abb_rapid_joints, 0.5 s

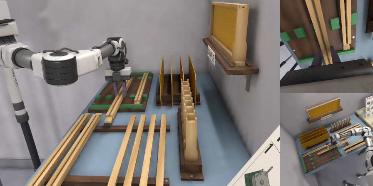R joints 37 85 -92 119 84 -91 -7, 633 166 67, 0 0 -100, 100 -1 0, 26. Torso joints 643. Base. Camera 872 -815 458, -14 92 -36, 99 12 -7
MoveAbsJ [36.5,84.9,-92.1,118.7,84.3,-90.8,-7.5], vmax, fine, tool0;
g_MoveTo 26.4;
Set_torso [643.2];
Set_base [0.0,0.0,0.0];

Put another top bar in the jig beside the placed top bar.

MoveAbsJ [15.9,84.4,-90.5,104.0,84.1,-90.9,-1.6], vmax, fine, tool0;
g_MoveTo 1.4;
Set_torso [644.3];
